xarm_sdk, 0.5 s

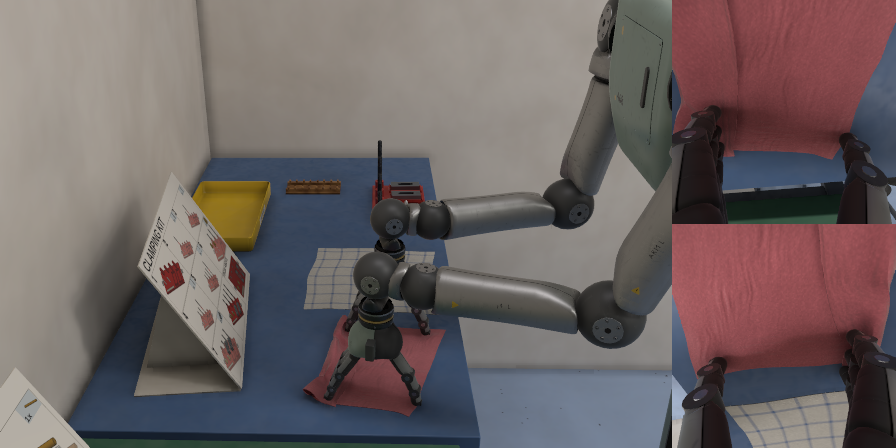R 505 -123 857, 1 0 -100, 99 -17 1, 126, tips 0 -75 145, 23 75 146, 0 76 146, -23 73 146. L 529 93 857, 1 0 -100, -98 18 -1, 126, tips 0 74 145, 23 -76 146, 0 -78 146, -23 -78 146. Base. Camera 518 1166 1699, 6 -90 -43, -100 -6 -2
right.set_servo_cartesian([505.3, -123.1, 856.6, 179.6, -0.1, 80.3])
right.set_gripper_position(850)
right.move_thumb(0.0, -75.5, 144.9)
right.move_index(23.0, 75.3, 145.8)
right.move_middle(0.0, 76.4, 146.1)
right.move_ring(-23.0, 72.8, 146.4)
left.set_servo_cartesian([529.0, 92.9, 856.8, -179.6, 0.2, -100.6])
left.set_gripper_position(850)
left.move_thumb(0.0, 73.6, 145.2)
left.move_index(23.0, -75.9, 146.1)
left.move_middle(0.0, -78.1, 145.7)
left.move_ring(-23.0, -77.7, 146.2)
base.move(0.0, 0.0, 0.0)

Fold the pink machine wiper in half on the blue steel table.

right.set_servo_cartesian([504.5, -123.1, 868.0, 179.3, -0.1, 80.3])
right.move_thumb(0.0, -74.5, 145.3)
right.move_index(23.0, 72.3, 146.8)
right.move_middle(0.0, 74.2, 146.9)
right.move_ring(-23.0, 73.8, 146.3)
left.set_servo_cartesian([528.0, 92.4, 868.4, -179.6, 0.2, -100.6])
left.move_thumb(0.0, 71.2, 146.4)
left.move_index(23.0, -73.7, 146.7)
left.move_middle(0.0, -73.7, 146.9)
left.move_ring(-23.0, -75.4, 146.4)
base.move(0.1, 0.0, 0.0)
